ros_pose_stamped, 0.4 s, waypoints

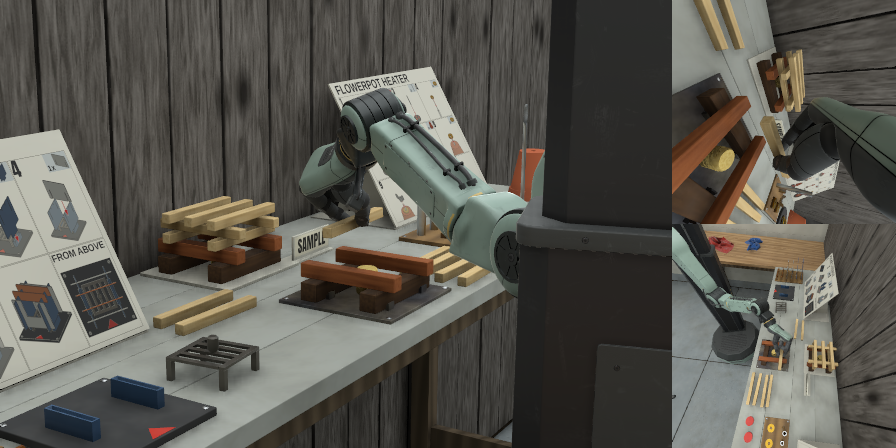R 579 472 112, 69 -19 -70, 27 96 0, 2, tips 19 41 148, 21 70 150, 8 54 76, -13 51 68. Base. Camera -994 29 488, 93 28 -23, 29 -96 0
pose: {position: {x: 0.5791, y: 0.4719, z: 0.1118}, orientation: {x: 0.124, y: 0.914, z: -0.052, w: 0.382}}
gripper: {position: 0.0017}
thumb: {thumb_x: 0.0193, thumb_y: 0.0412, thumb_z: 0.1484}
index: {index_x: 0.0213, index_y: 0.0700, index_z: 0.1502}
middle: {middle_x: 0.0079, middle_y: 0.0539, middle_z: 0.0760}
ring: {ring_x: -0.0134, ring_y: 0.0512, ring_z: 0.0677}
base: {forward: 0.0000, left: 0.0000, turn_left: 0.000}

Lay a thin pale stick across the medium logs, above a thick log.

pose: {position: {x: 0.5433, y: 0.4824, z: 0.1033}, orientation: {x: 0.123, y: 0.916, z: -0.054, w: 0.379}}
gripper: {position: 0.0006}
thumb: {thumb_x: 0.0223, thumb_y: 0.0572, thumb_z: 0.1429}
index: {index_x: 0.0243, index_y: 0.0540, index_z: 0.1447}
middle: {middle_x: 0.0079, middle_y: 0.0539, middle_z: 0.0757}
ring: {ring_x: -0.0134, ring_y: 0.0518, ring_z: 0.0672}
base: {forward: 0.0001, left: 0.0000, turn_left: 0.000}
